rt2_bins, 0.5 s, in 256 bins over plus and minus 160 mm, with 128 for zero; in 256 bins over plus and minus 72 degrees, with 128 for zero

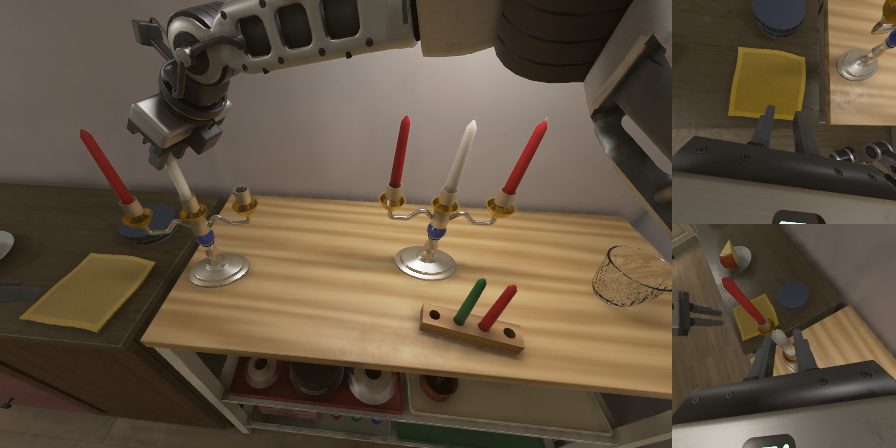R 516 214 279, 32 61 -72, 88 -47 -1, 26. L 399 455 125, 53 -20 -83, -34 -94 0, 26. Base. Head -5 43. Camera 123 -7 482, 73 -6 -68, -8 -100 0

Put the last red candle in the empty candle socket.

0 124 120 141 128 128 128 195 128 128 128 128 128 128 194 128 128 128 128 128
